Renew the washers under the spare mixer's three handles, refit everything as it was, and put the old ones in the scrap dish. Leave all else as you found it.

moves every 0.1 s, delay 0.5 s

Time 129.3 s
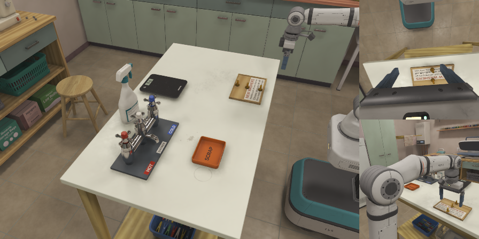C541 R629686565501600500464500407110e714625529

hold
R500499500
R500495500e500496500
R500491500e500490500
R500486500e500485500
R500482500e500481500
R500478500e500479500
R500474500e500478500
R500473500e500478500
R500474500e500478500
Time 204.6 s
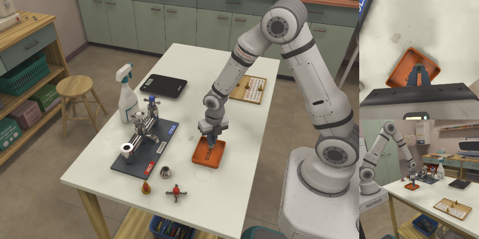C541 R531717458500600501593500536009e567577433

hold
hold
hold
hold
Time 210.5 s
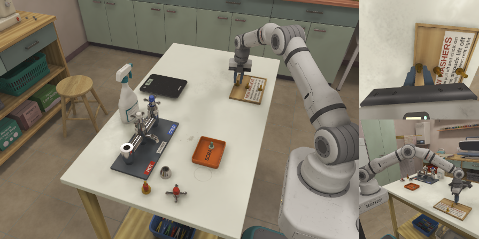C541 R575718570500600500598500481014e595618489

hold
R500500500
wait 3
R499491499
R497484496500499500500
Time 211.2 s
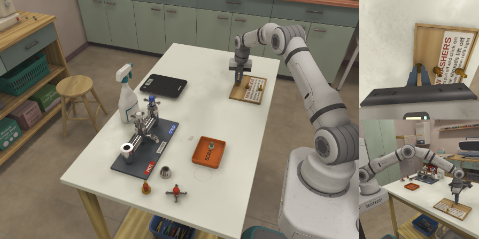C541 R575718570500600500598500481009e595618489

R488482485500496500500
R478486472500493500500
R469489462500491500500
R466492457500490500500
R466493455499490500500
R466493456499491500500
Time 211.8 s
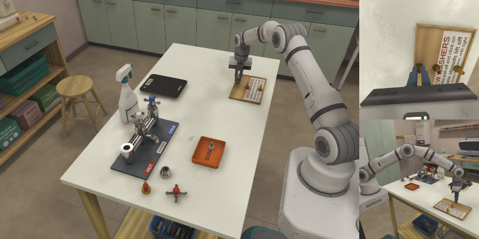C541 R574714569500600500598500482009e595616488

R465493456500491500500
R465493455500491500500
R465493455499491500500
R466493456499491500500
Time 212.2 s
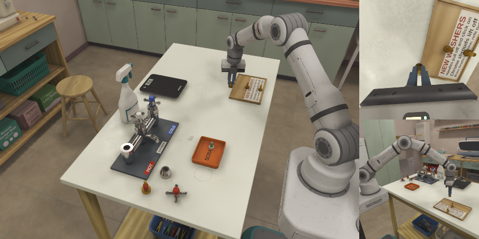C541 R561710553500600500600500495009e589604480

R465493456500491500500
R465493456500490501500
R465493456499490501500
R466493456499491500500
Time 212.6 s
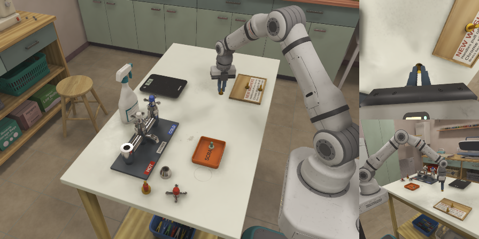C541 R547707535501600500600499508009e582594470

R466493455499491500500
R465493455500491500500
R465493456500491500500
R464493457500491500500
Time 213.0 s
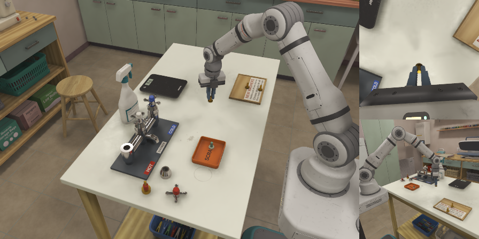C541 R532704517500600500598500522009e575588459

R464493457499490500500
R463494458499490501500
R461494459499491501500
R460493460500491500500
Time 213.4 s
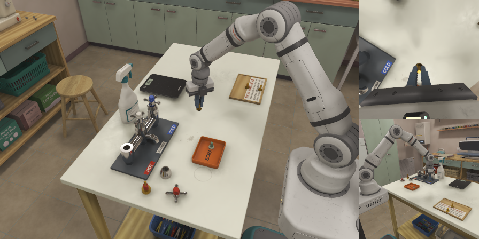C541 R518701498501600500594499534009e569584449

R459493461500491500500
R459493462500490500500
R458493463499491501500
R457494464499491501500
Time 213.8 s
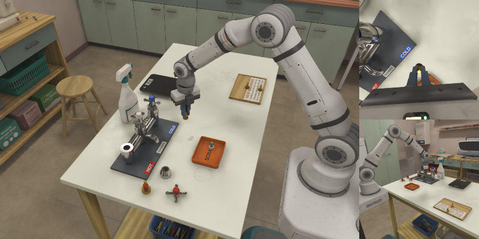C541 R503699481500600500588500547009e563583440

R456494466500491500500
R455494467500490500500
R454493468500490500500
R454493469500491501500
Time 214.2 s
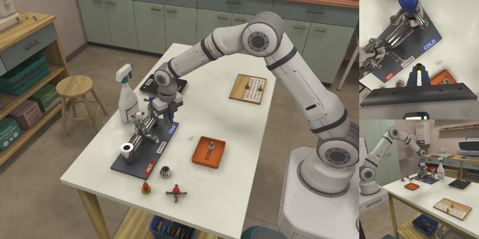C541 R485696465501600500581499558009e555585432

R457495471500492501500
R463497475499492501500
R475503483499494500500
R486507491500496500500
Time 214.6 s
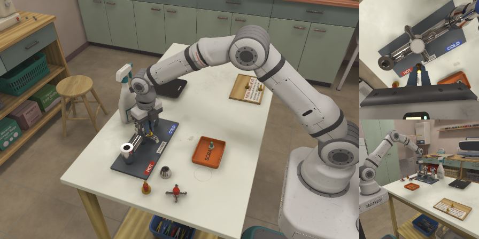C541 R467693451501600500572500569009e546591425

R495506497
R499502499500499501500
hold
hold
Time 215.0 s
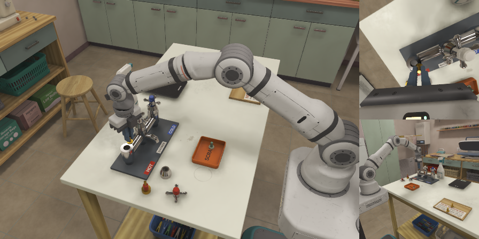C541 R450692440500600500564500577009e536602420

hold
hold
R501501499
R501503499
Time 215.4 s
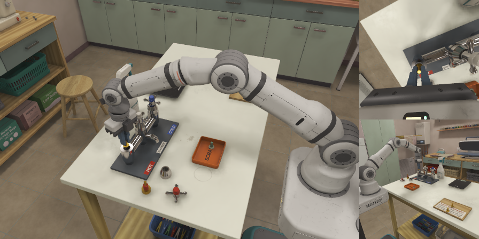C541 R448694438500600500562500579009e533606419

R501505499
R501505500
R501505500
R501505500
R500505500
R500505500
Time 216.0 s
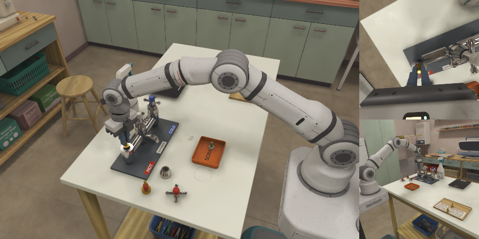C541 R448694438500600500562500579009e533606419

R500504500
R501504500
hold
R500501500
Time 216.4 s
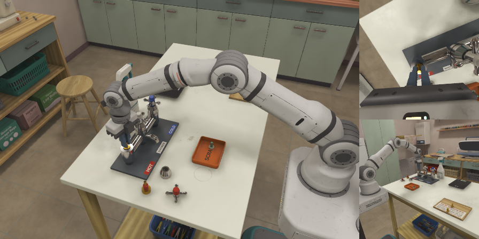C541 R448697438500600500562500579009e533606419

hold
hold
R501500500500500500515
hold
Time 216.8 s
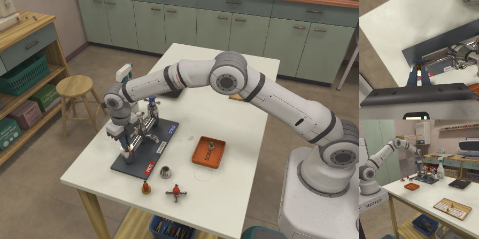C541 R448699438500600500562500579009e532607419

hold
hold
hold
hold
R500498499
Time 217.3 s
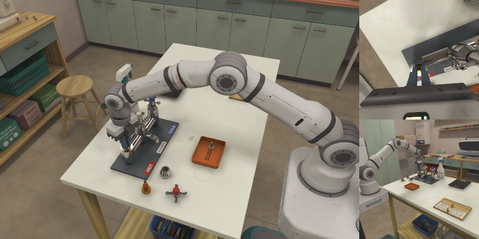C541 R448699438500600500562500579009e532607419

R500491499
R501483498500499500521
R506482490500497500500
R513488479500495500500
R519501467500494500500
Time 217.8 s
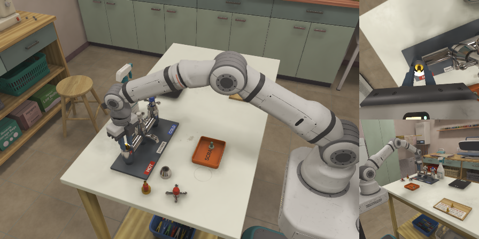C541 R448699438500600500562500579024e532607419

R524512460500494500500
R526518457500493500500
R526519457500493500500
R524518460500494500500
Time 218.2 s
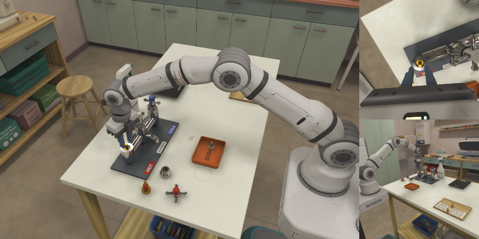C541 R450693436500600500559500580032e534604418

R521516465500495500500
R515511474
R510507484500498499500
R505503492
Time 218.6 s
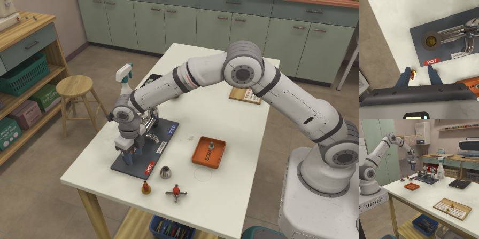C541 R459698419500600500552500586045e539595410

hold
hold
hold
hold
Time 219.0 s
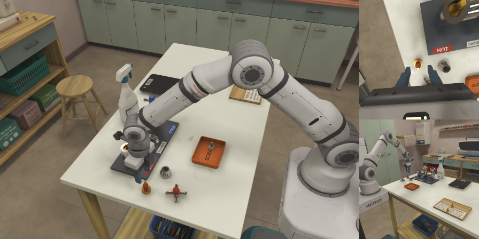C541 R467704406500600500547500589045e542591403

R500507500499500501500
R501515501
R501524501
R500527500
R500526500
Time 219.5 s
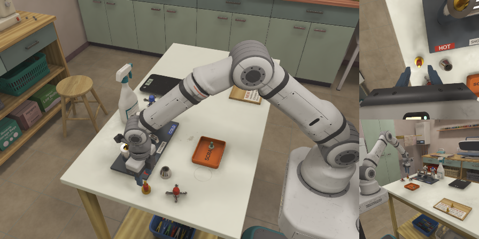C541 R467705405501600500546500589045e542591402

R500522500
R500517500
R500512500
R500506500
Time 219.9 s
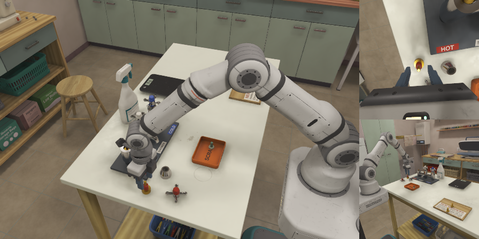C541 R468712405500600499546501589045e540593403

hold
hold
R500499500500500500476
hold
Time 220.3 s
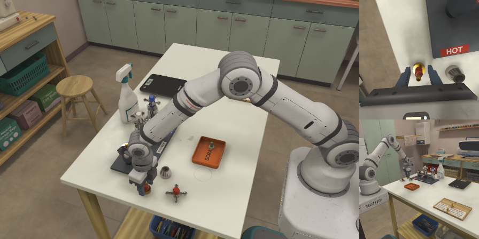C541 R468721405500600499546501589045e536598403

hold
hold
R501500500
hold
hold
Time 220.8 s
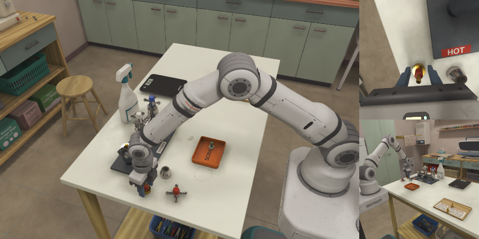C541 R467722405500600499546501589045e535599403

hold
R500492500
R500483501
R498472504500501500500
R495465509500502500500
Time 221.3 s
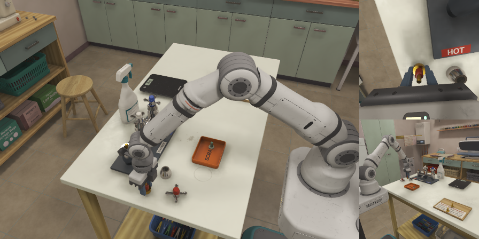C541 R467721405500600499546501589030e535599403

R489461519500503500500
R484461527500503500500
R480466534500503500500
R477471537500503500500
R476476540
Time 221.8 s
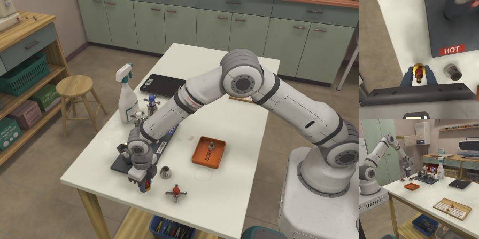C541 R467716406500600499546501589030e538596403

R476479540500502500500
R479483537501503500500
R482487532
R487496521
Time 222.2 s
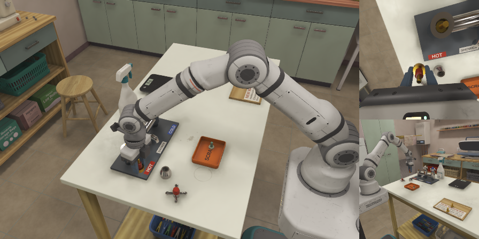C541 R461700416500600499550501587030e540593408

R493503512500501500500
R497505504
hold
hold
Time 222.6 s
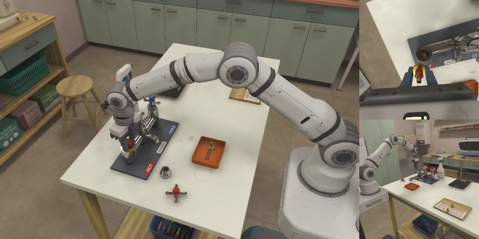C541 R452691432500600499553501585030e537599415

hold
hold
R501501500
R501503500
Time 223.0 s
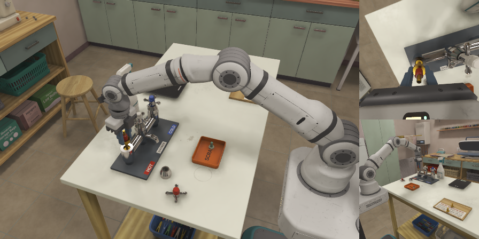C541 R448691438500600500554500584030e534604419

R500504499
R500505499
R500505500
R501505500
R501505500
R501505500
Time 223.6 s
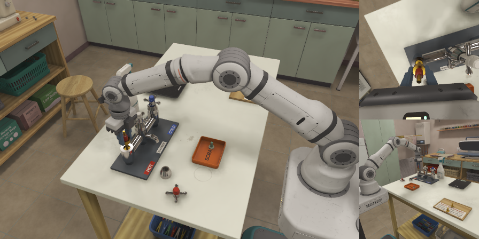C541 R448692438500600500554500584030e534604419

R500505500
R500505500
R500505500
R500504500
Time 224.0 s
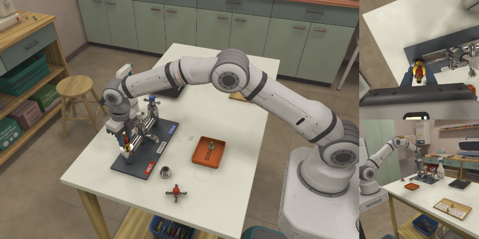C541 R448694438500600500554500584030e533605419

R501504500
hold
hold
R501501500500514500500
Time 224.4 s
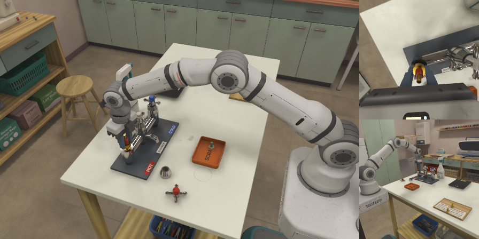C541 R448697438500600500554500584030e533606419

R501500500500529500500
R501500500500543500500
R501500500499552500500
R501500500499557500500
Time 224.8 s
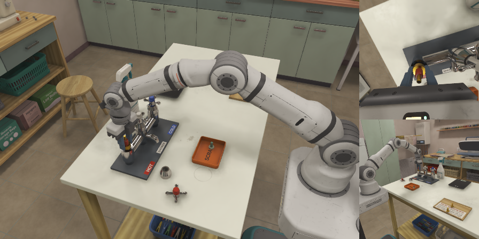C541 R448698438500600500554500584030e533607419

R500500499499559500500
R500500499499559501500
R500500499499559501500
R500500499499558501500
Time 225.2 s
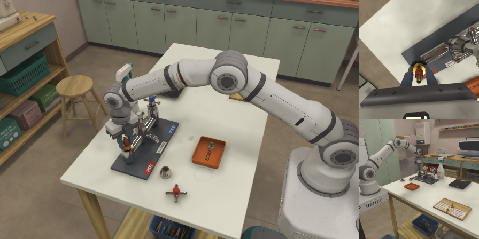C541 R448698438500600500580500560030e533606419

R500500499499558501500
R500500500499559501500
R499500500499559501500
R499500500499558501500
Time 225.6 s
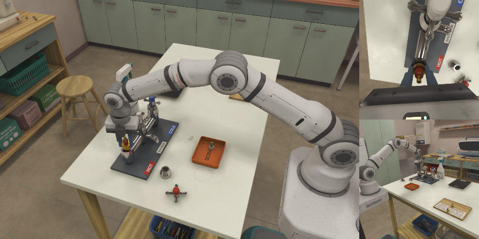C541 R448698438500600500598500481030e533606419

R499500500499558501500
R499500500499559502500
R499500500499559502500
R499500500499559502500
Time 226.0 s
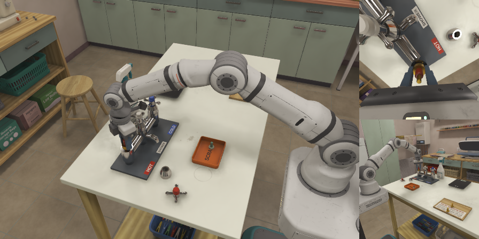C541 R448698438501600500552500415030e533607419

R499500501500559502500
R499500501500558502500
R500500501500558502500
R500500501500559501500
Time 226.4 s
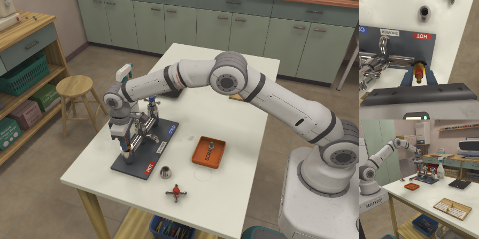C541 R448698438501600500472500404030e532607419

R500500501500559501500
R500500501500559501500
R500500501500558501500
R500500501500558501500
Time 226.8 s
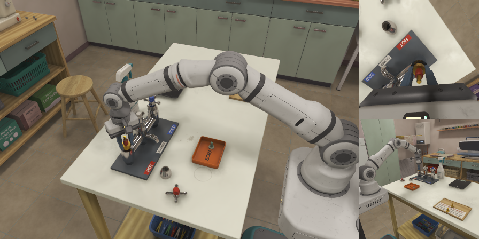C541 R448698438501600500410501456030e532607419

R500500501500557501500
R501500501500549501500
R501499501500538501500
R501499501500522501500
